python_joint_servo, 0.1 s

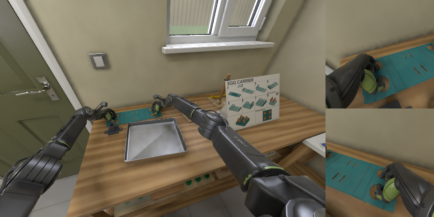R joints 72 16 -72 33 92 -40 13, 727 -124 -3, -1 50 -87, 100 1 0, 9, tips 17 31 106, 17 66 108, 6 44 63, -10 42 56, -22 41 51. L joints 66 14 -47 33 71 -46 12, 728 126 -3, 0 -51 -86, -100 0 0, 9, tips 17 -31 106, 17 -65 108, 6 -45 64, -10 -42 57, -21 -41 51. Torso joints 336. Base. Camera 107 -24 518, 76 -22 -61, -28 -96 0
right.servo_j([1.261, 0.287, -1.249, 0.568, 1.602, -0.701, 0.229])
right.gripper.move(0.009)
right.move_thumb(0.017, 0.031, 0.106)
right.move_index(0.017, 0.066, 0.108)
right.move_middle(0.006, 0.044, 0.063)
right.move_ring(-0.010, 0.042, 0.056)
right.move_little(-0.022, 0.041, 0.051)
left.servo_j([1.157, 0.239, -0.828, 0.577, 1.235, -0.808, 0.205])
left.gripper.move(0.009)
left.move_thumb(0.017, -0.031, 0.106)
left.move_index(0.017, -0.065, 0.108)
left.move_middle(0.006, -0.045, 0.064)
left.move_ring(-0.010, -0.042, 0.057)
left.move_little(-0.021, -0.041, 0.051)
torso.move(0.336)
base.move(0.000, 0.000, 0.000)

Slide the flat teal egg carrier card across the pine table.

right.servo_j([1.279, 0.305, -1.287, 0.602, 1.613, -0.700, 0.264])
right.gripper.move(0.000)
right.move_thumb(0.019, 0.042, 0.101)
right.move_index(0.019, 0.054, 0.102)
right.move_ring(-0.011, 0.042, 0.056)
right.move_little(-0.021, 0.041, 0.051)
left.servo_j([1.161, 0.251, -0.833, 0.607, 1.223, -0.825, 0.235])
left.gripper.move(0.000)
left.move_thumb(0.019, -0.043, 0.101)
left.move_index(0.020, -0.053, 0.102)
left.move_middle(0.006, -0.045, 0.062)
left.move_ring(-0.010, -0.042, 0.056)
